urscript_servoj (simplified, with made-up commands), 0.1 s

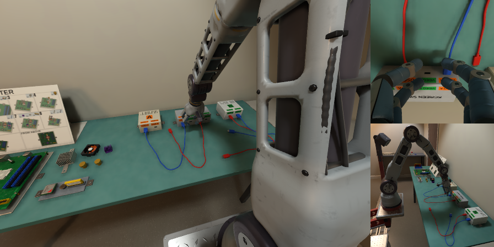R joints -2 21 122 0 20 -91, 834 14 83, 31 1 -95, -5 100 -1, 29, tips 18 -22 147, 18 22 147, -18 23 146, -18 -23 147. Torso joints 332. Base. Head -13 40. Camera 319 171 514, 75 -18 -64, -23 -97 0
servoj([-0.0280, 0.3618, 2.1206, -0.0084, 0.3441, -1.5824])
rq_move(197)
set_thumb([0.018, -0.022, 0.147])
set_index([0.018, 0.022, 0.147])
set_middle([-0.018, 0.023, 0.146])
set_ring([-0.018, -0.023, 0.147])
set_torso([0.332])
set_base([0.000, 0.000, 0.0000])
set_head([-0.2311, 0.6987])

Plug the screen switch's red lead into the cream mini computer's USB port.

servoj([-0.1316, 0.3445, 2.1625, 0.0189, 0.2783, -1.5884])
rq_move(196)
set_thumb([0.018, -0.022, 0.146])
set_index([0.018, 0.023, 0.147])
set_ring([-0.018, -0.022, 0.146])
set_base([0.000, 0.000, -0.0001])
set_head([-0.2291, 0.6968])
